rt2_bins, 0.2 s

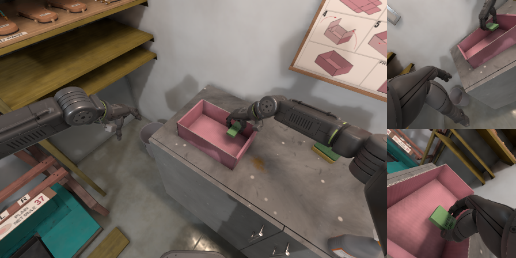R 600 -157 890, -1 0 -100, 58 81 0, 31, tips 13 16 105, 20 60 106, 6 60 105, -9 36 47, -18 35 43. L 504 230 1001, 0 0 -100, -91 42 0, 81, tips 13 10 103, 20 -89 104, 5 -90 106, -8 -34 56, -18 -32 50. Base. Head 2 51. Camera 130 3 1467, 62 2 -78, 3 -100 0

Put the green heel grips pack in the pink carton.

0 128 128 106 128 128 128 205 128 128 128 128 128 128 128 128 128 128 128 128 128 128 128 128 128 128 128 128 128 1 128 128 128 128 128 128 128 128 128 128 128 128 128 128 128 128 128 128 128 128
